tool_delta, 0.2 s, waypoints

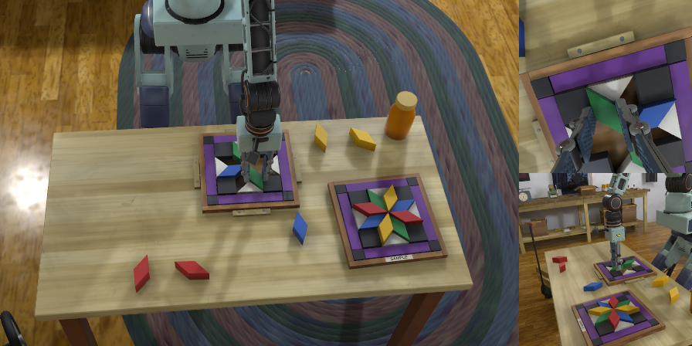R 49 1287 918, 0 100 0, -100 0 -10, 31. Base. Camera 1334, 4 81 58, 100 -4 0

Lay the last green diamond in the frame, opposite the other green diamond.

R500500501501500500515 B500500500
